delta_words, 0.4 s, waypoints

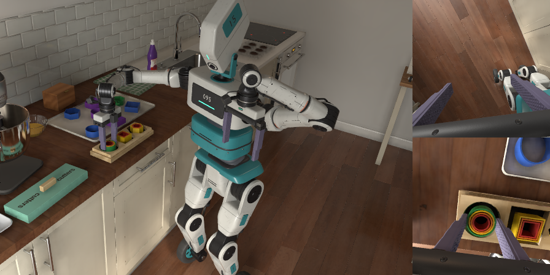R -359 965 1571, 0 100 0, 47 0 88, 62. L 172 707 1182, 0 100 0, -66 0 75, 128. Base. Camera 1017, 4 50 87, 100 -8 0

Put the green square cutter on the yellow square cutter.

R up 2 tipaway 0 open 10
